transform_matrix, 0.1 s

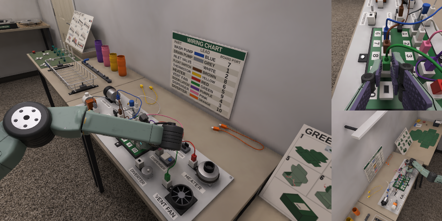R 854 115 923, 3 83 -56, 100 -2 2, 16. Base. Camera 546 -383 1450, 56 60 -57, 74 -67 3
matrix: -0.004 1.000 0.026 0.854 0.563 -0.020 0.826 0.115 0.826 0.018 -0.563 0.923; gripper: 0.016
base: 0.000 0.000 0.000

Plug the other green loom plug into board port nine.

matrix: -0.005 1.000 0.026 0.854 0.571 -0.018 0.821 0.117 0.821 0.019 -0.571 0.926; gripper: 0.022
